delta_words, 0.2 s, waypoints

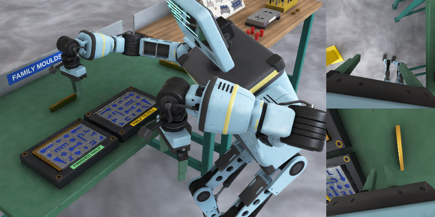R -365 909 1428, 5 100 -3, -78 6 62, 24. L 24 721 788, 0 100 0, -37 0 93, 110. Base. Camera 997, 0 57 82, 100 0 0

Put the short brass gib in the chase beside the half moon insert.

R left 52 down 4 near 5 tipaway 1 tipleft 2 B500500500
